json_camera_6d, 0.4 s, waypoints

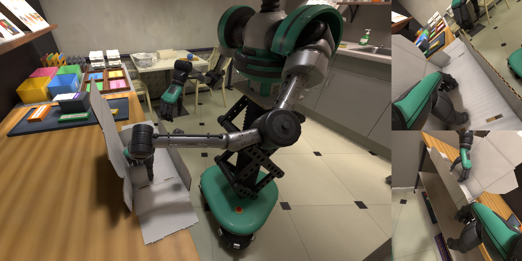R -96 -66 831, 0 81 58, -53 50 -69, 48, tips 15 15 124, 21 78 125, 4 79 125, -12 80 122, -27 85 110. L -166 129 615, -1 83 56, 49 50 -72, 67, tips 15 -5 124, 21 -86 125, 4 -87 125, -13 -88 122, -27 -90 109. Base. Camera 1291, 0 -82 -57
{"right": {"position": [-0.096, -0.066, 0.831], "rotation": [0.851, 0.302, -0.431, -0.526, 0.495, -0.692], "gripper": 0.048, "thumb": [0.015, 0.015, 0.124], "index": [0.021, 0.078, 0.125], "middle": [0.004, 0.079, 0.125], "ring": [-0.012, 0.080, 0.122], "little": [-0.027, 0.085, 0.110]}, "left": {"position": [-0.166, 0.129, 0.615], "rotation": [0.871, -0.266, 0.412, 0.490, 0.498, -0.715], "gripper": 0.067, "thumb": [0.015, -0.005, 0.124], "index": [0.021, -0.086, 0.125], "middle": [0.004, -0.087, 0.125], "ring": [-0.013, -0.088, 0.122], "little": [-0.027, -0.090, 0.109]}, "base": [0.000, 0.000, 0.000]}

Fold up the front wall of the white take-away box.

{"right": {"position": [-0.143, -0.057, 0.824], "rotation": [0.816, 0.332, -0.473, -0.577, 0.476, -0.663], "gripper": 0.050, "thumb": [0.015, 0.014, 0.124], "index": [0.021, 0.079, 0.125], "middle": [0.003, 0.079, 0.125], "ring": [-0.012, 0.080, 0.122], "little": [-0.028, 0.082, 0.109]}, "left": {"position": [-0.163, 0.144, 0.622], "rotation": [0.872, -0.276, 0.403, 0.489, 0.493, -0.720], "gripper": 0.065, "thumb": [0.015, -0.007, 0.124], "index": [0.021, -0.087, 0.125], "middle": [0.004, -0.087, 0.126], "ring": [-0.013, -0.088, 0.121], "little": [-0.027, -0.091, 0.109]}, "base": [0.000, 0.000, 0.000]}
